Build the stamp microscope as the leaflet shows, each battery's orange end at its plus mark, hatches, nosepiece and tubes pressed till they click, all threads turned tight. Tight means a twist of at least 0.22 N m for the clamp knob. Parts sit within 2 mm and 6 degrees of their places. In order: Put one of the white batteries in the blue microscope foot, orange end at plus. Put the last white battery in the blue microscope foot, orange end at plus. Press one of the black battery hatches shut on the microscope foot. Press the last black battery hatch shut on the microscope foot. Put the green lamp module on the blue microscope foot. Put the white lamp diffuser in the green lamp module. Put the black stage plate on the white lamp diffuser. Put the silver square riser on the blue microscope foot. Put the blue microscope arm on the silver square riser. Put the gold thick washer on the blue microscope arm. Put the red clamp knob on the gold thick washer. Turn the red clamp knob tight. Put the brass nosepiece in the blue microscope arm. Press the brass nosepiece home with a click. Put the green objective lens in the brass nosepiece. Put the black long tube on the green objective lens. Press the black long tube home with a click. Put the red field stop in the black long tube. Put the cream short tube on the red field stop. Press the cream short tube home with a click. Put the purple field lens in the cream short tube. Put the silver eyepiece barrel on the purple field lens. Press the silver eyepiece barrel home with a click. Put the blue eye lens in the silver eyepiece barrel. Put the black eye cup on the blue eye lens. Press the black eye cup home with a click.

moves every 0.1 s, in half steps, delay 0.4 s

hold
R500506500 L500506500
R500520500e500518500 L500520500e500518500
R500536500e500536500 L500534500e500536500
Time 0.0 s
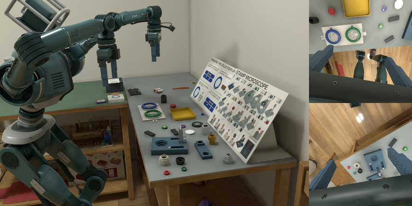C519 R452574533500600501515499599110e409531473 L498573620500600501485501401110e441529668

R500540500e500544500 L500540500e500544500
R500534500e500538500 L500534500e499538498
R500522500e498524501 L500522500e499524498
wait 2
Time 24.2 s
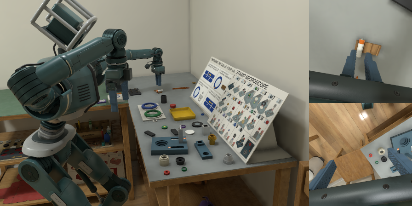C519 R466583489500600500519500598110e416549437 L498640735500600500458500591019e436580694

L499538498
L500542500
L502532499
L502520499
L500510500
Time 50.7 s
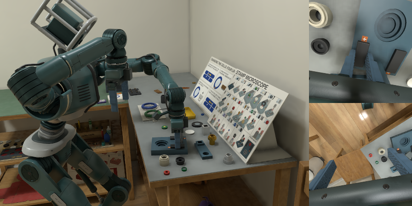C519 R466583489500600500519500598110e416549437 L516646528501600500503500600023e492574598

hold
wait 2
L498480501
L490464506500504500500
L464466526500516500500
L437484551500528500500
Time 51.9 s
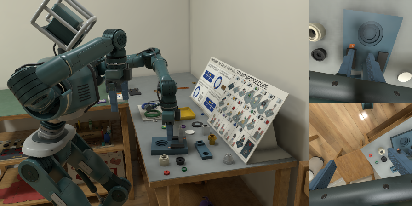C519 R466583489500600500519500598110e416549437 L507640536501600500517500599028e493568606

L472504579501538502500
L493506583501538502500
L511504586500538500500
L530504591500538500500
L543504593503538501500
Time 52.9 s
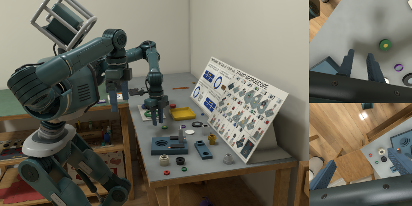C519 R466583489500600500519500598110e416549437 L497641579500600500577500564028e488565648

L505502509500504500500
L502500503
hold
hold
L500510500500500500514
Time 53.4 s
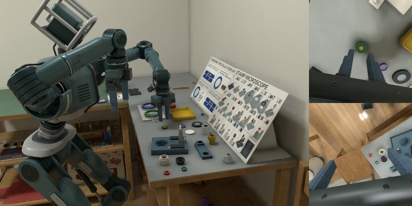C519 R466583489500600500519500598110e416549437 L504642590500600500586500552028e482567659

L500522500
L500530500
L502532499
L499530498
L500524500502498499500
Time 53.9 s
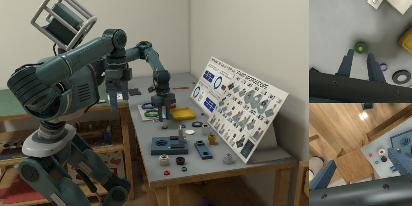C519 R466583489500600500519500598110e416549437 L504644590500600500586500551034e482567659

L500516500
L502508499500500500500
L500504500
hold
hold
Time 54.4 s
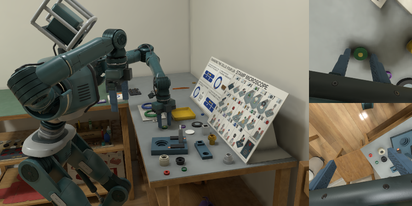C519 R466583489500600500519500598110e416549437 L504651590500600501586499552042e483571658

hold
L500500500500500500485
hold
hold
hold
hold
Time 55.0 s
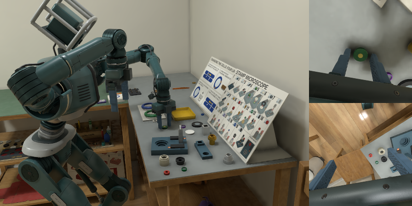C519 R466583489500600500519500598110e416549437 L504652590500600501586500552041e484571658

hold
L500482500
L500462496500502500500
L499446479500510500500
L497446463500518500500e510466473
L495464445500526500500e520476456
L495486433500534500500e528492442
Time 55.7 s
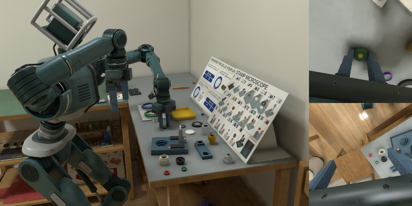C519 R466583489500600500519500598110e416549437 L504651590500600501586500552029e484571658

L494498427501536502500
L494500427500534500500
L494500427500534500500
L495500429500536500500
L497498428500536500500
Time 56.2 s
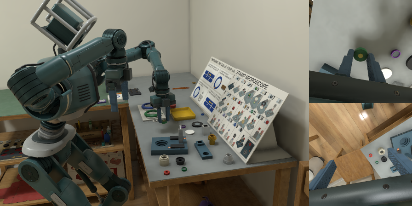C519 R466583489500600500519500598110e416549437 L503641579501600501594499534029e487565650

L495498429500534500500
L494500427498534501500
L495500429497534499500
L495500433499534498500
L495502440500530500500
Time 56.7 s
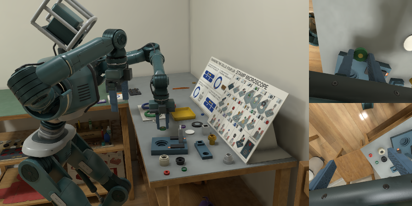C519 R466583489500600500519500598110e416549437 L501640559500600501600500502029e493566631

L497512463500518500500e499506463
L500520484e499504487
L501516497499502498500
L499510498
hold
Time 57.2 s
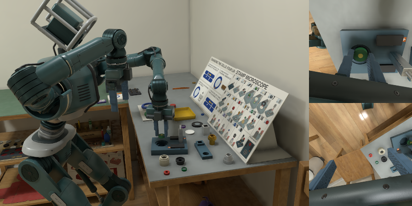C519 R466583489500600500519500598110e416549437 L500641541500600501596500471029e494569614

hold
hold
L500508500
L501518497498500501500
L501520497
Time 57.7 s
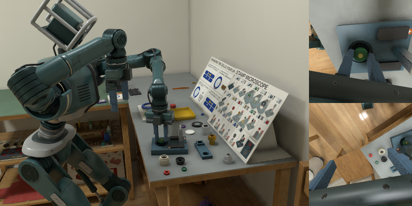C519 R466583489500600500519500598110e416549437 L500644539501600501595499468029e494570611

L500516500
L500508500
hold
hold
L500500500501500502504
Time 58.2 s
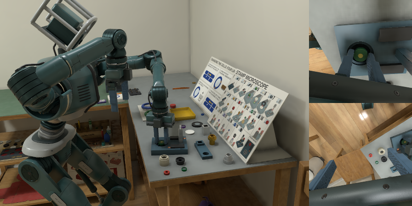C519 R466583489500600500519500598110e416549437 L500647539500600500595500468029e494572611

hold
hold
hold
hold
hold
L501482502
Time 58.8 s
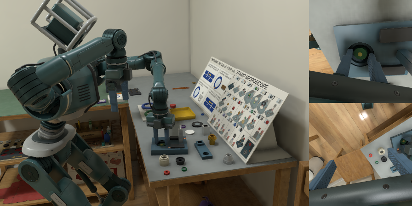C519 R466583489500600500519500598110e416549437 L499648539500600500595500468033e494572611

L506466506499504498500
L524468525499516498500
L544480546500526500500
L555490558501532502500
L560496562500536500500
L561500564500536500500
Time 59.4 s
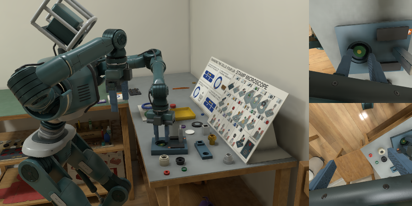C519 R466583489500600500519500598110e416549437 L501643540501600500594499465033e494571612

L561502564500536500500
L561502564500538500500
L560500562500536500500
L557500562502534499500
L550500554502532499500
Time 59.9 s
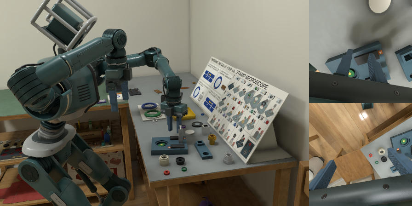C519 R466583489500600500519500598110e416549437 L516642555500600500579500438033e494571625

L537502539500522500500
L522504522500514500500
L511504510
L505502504
L502502503500502500500
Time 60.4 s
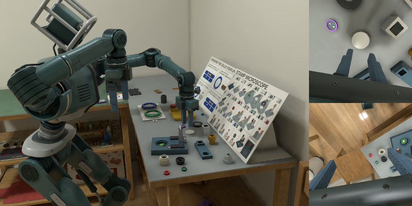C519 R466583489500600500519500598110e416549437 L531642571500600500556500417033e493573634

hold
hold
hold
L499510498499500498523e501494497
L498520497e501500497
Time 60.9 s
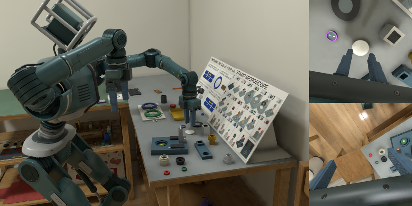C519 R466583489500600500519500598110e416549437 L533643573500600500551500414033e493574635

L499528498
L500530500
L500530500
L499528498
L498520501
L500510500
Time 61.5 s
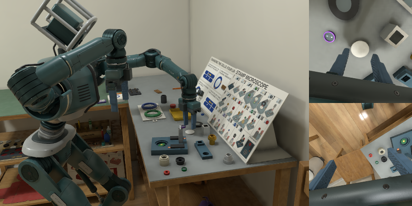C519 R466583489500600500519500598110e416549437 L533646573501600500551500414052e493574635

hold
hold
hold
L500500500500500500485
hold
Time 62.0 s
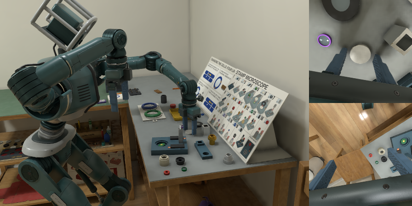C519 R466583489500600500519500598110e416549437 L533652573501600500551500414056e493577634

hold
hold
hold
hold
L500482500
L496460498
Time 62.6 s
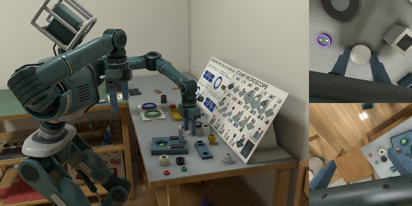C519 R466583489500600500519500598110e416549437 L533652573501600500551500414043e493577634

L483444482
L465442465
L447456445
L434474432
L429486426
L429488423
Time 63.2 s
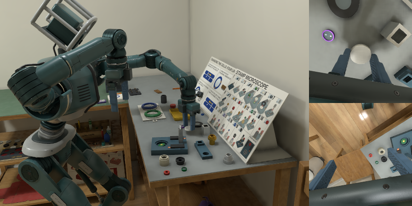C519 R466583489500600500519500598110e416549437 L531645571501600500551499414043e493574634

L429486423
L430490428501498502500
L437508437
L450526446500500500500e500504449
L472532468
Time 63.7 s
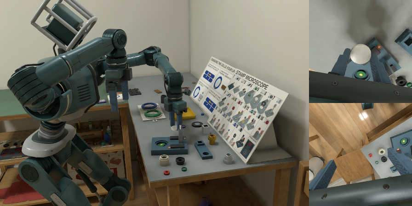C519 R466583489500600500519500598110e416549437 L514638554501600500551500414043e494569625

L489528490
L499520498
L500512500
hold
hold
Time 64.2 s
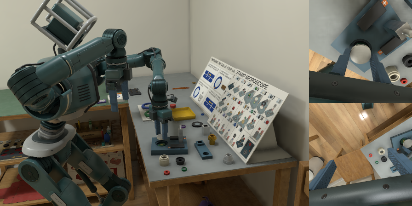C519 R466583489500600500519500598110e416549437 L500641539501600501552500415043e494569612

hold
hold
L500508500
L500516500
L500518500
L500514500
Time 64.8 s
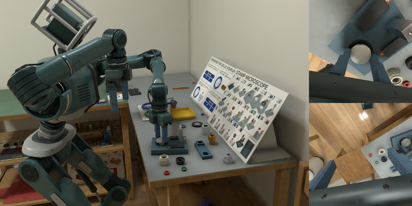C519 R466583489500600500519500598110e416549437 L499644538500600500552500415043e494571611

hold
hold
L500500500
hold
L500500500500500500506
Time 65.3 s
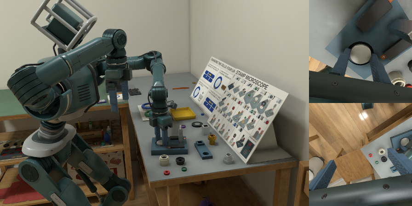C519 R466583489500600500519500598110e416549437 L499647539501600500552500415043e494573611

hold
hold
hold
hold
hold
L500496500500500500464
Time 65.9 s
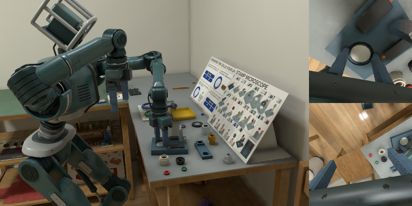C519 R466583489500600500519500598110e416549437 L499647539501600500552500415049e494573611

L501494502
hold
hold
hold
hold
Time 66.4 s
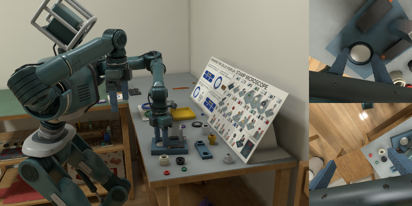C519 R466583489500600500519500598110e416549437 L499646539501600500552500415044e494573611

L500504500
L500506500
L500508500
L500506500
L499504498
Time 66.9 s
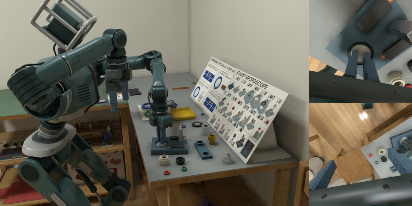C519 R466583489500600500519500598110e416549437 L499646539501600500552500415013e494573611

L497502499
L496500500
hold
L503492501
L504488500
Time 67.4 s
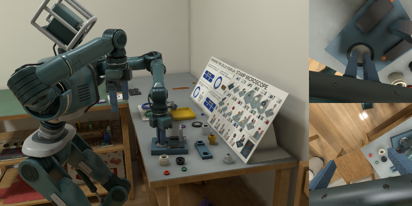C519 R466583489500600500519500598110e416549437 L499648539500600500552500415013e494573611

hold
hold
L500500500
hold
L500500500500500500534
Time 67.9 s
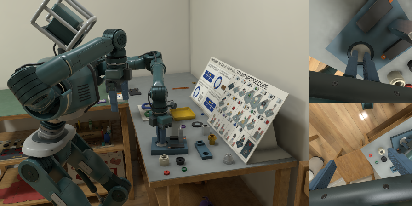C519 R466583489500600500519500598110e416549437 L499646539501600500552500415013e494573611

hold
hold
hold
hold
hold
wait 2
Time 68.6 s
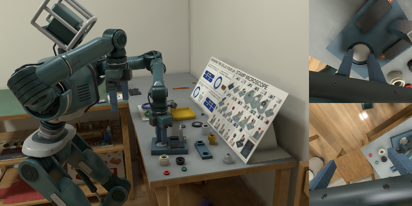C519 R466583489500600500519500598110e416549437 L499646539501600500552500415034e494573611

L502480503500500500521
L504462511
L515466545
L528484579
L536498600
L539502605
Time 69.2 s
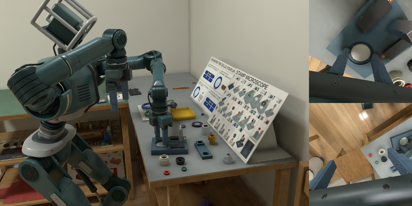C519 R466583489500600500519500598110e416549437 L500645539501600500552500415051e494572612

L547502603e484498586
L555502598e480498577
L564502590e482502560
L573504585e483506550
L583504574
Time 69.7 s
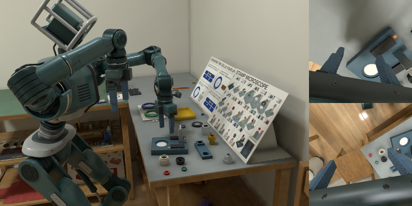C519 R466583489500600500519500598110e416549437 L507640559501600500552500415068e493570631

L587504565
L588502559
L580502553
L559504537
L536506521
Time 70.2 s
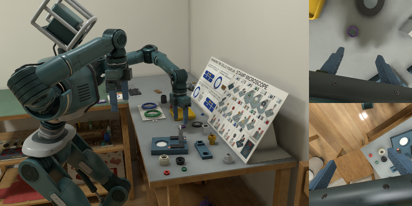C519 R466583489500600500519500598110e416549437 L525641582500600500552500415068e489571646

L517504509499500498500
L509502504
hold
hold
hold
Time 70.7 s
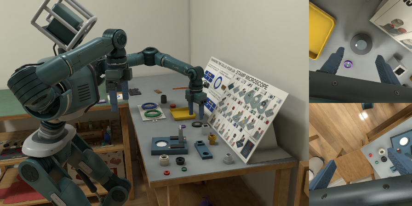C519 R466583489500600500519500598110e416549437 L543642594500600501552501415068e490574645

L500520500
L500540500
L500544500
L499534498
L499522498
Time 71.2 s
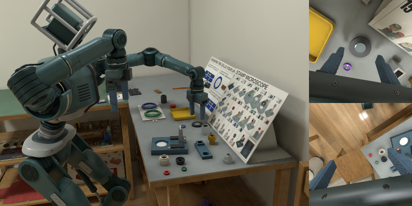C519 R466583489500600500519500598110e416549437 L545643595501600500552500415068e490574645

L500512500
hold
L500502500
hold
L500500500
